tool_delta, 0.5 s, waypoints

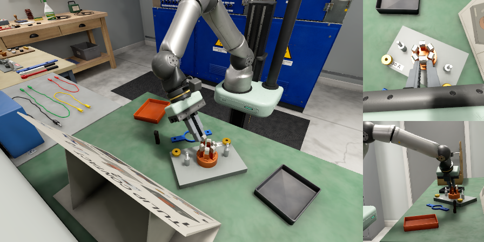R 44 384 418, 42 81 -41, -70 1 -71, 11. Camera 486, -1 62 79, 100 2 0

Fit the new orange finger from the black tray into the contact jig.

R494500509499499500489
